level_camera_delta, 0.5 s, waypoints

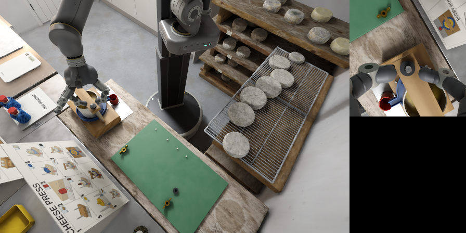R -323 631 398, 4 92 -38, -97 -6 -25, 31, tips 0 -28 158, 30 123 159, 0 26 160, -30 125 157. Base. Camera 856, 4 88 48, 100 -5 0

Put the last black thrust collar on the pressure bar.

R623528394500511500503t500498500i500503497m500502500r500500500 B500500500
